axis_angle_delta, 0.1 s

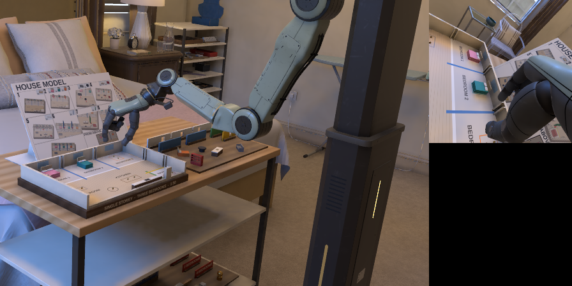R 654 166 107, 17 16 -97, 51 83 23, 26, tips 19 25 149, 20 87 150, 8 52 89, -13 48 79. Base. Camera -610 1330 658, 57 -77 -30, -78 -61 10

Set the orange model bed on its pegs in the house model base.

position: -0.8 -2.7 0.1; rotation: 0.17 -0.05 -0.98 9.1; gripper: 2.6; thumb: 0.0 0.0 0.0; index: 0.0 -0.1 0.0; middle: 0.0 0.0 0.0; ring: 0.0 0.0 0.0
